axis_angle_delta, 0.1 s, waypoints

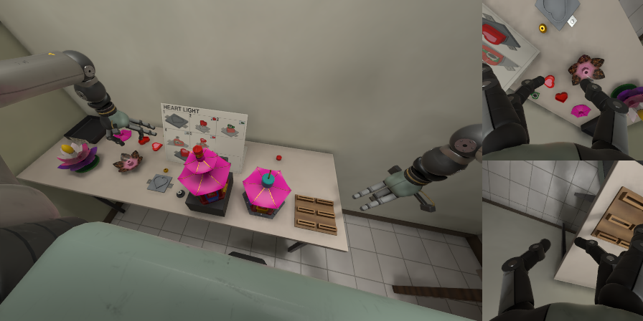R 485 -442 927, 0 -1 -100, -44 90 -1, 38, tips 0 -29 144, 23 103 129, 0 27 146, -23 100 132. L 500 601 980, 0 -1 -100, -63 78 0, 57, tips 0 38 145, 23 -103 129, 0 -37 147, -23 -102 129. Base. Head 13 53. Camera 126 17 1498, 58 13 -81, 22 -98 0

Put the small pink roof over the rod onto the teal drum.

right position: -0.1 0.0 0.0; gripper: 3.9; thumb: 0.0 0.0 0.0; index: 0.0 0.0 0.0; middle: 0.0 0.1 0.0; ring: 0.0 0.4 -0.4
left position: -1.6 6.8 -4.0; rotation: 0.26 -0.05 -0.96 0.7; gripper: 5.9; thumb: 0.0 0.1 0.0; index: 0.0 0.1 0.0; middle: 0.0 -0.1 0.0; ring: 0.0 0.0 0.0
base: 0.0 0.0 0.0
